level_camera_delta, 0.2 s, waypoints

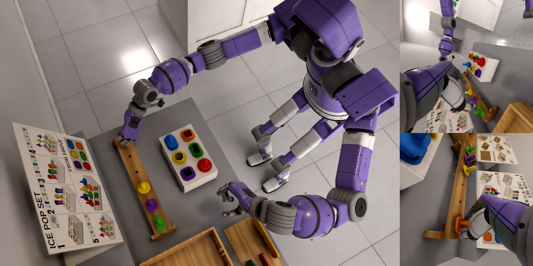R -254 1132 532, -56 83 1, -2 1 -100, 14, tips 15 27 125, 15 68 125, 7 43 75, -10 40 66. L 104 992 252, -60 79 -14, 22 0 -97, 32, tips 15 -14 124, 15 -80 126, 7 -43 74, -10 -40 66. Base. Camera 1234, 3 90 44, 100 -3 0

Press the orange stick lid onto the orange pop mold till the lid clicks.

R500500500500500500494t500505500i500497500m500500500r500500500 L500500500500500500501t500500500i500500500m500500499r500500500 B500500500
